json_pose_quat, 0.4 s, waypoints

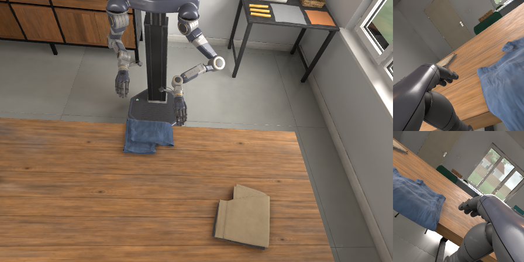R 425 -148 865, 54 6 -84, 84 4 54, 96, tips 15 -12 123, 21 105 125, 4 106 125, -12 106 122, -28 104 102. L 573 172 815, 50 4 -86, -85 -16 -50, 96, tips 15 12 123, 21 -104 125, 4 -106 125, -13 -106 121, -28 -104 103. Base. Camera 1531 129 2044, -58 11 -81, 2 99 12
{"right": {"position": [0.425, -0.148, 0.865], "rotation": [0.183, 0.659, 0.698, 0.215], "gripper": 0.096, "thumb": [0.015, -0.012, 0.123], "index": [0.021, 0.105, 0.125], "middle": [0.004, 0.106, 0.125], "ring": [-0.012, 0.106, 0.122], "little": [-0.028, 0.104, 0.102]}, "left": {"position": [0.573, 0.172, 0.815], "rotation": [0.184, -0.738, 0.622, -0.187], "gripper": 0.096, "thumb": [0.015, 0.012, 0.123], "index": [0.021, -0.104, 0.125], "middle": [0.004, -0.106, 0.125], "ring": [-0.013, -0.106, 0.121], "little": [-0.028, -0.104, 0.103]}, "base": [0.000, 0.000, 0.000]}

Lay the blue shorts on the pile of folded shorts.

{"right": {"position": [0.453, -0.117, 0.817], "rotation": [0.346, 0.636, 0.623, 0.295], "index": [0.021, 0.106, 0.125], "ring": [-0.012, 0.107, 0.122], "little": [-0.029, 0.104, 0.102]}, "left": {"position": [0.527, 0.147, 0.803], "rotation": [0.272, -0.628, 0.630, -0.368], "thumb": [0.015, 0.013, 0.123], "index": [0.021, -0.105, 0.124], "ring": [-0.012, -0.107, 0.121], "little": [-0.028, -0.105, 0.102]}}
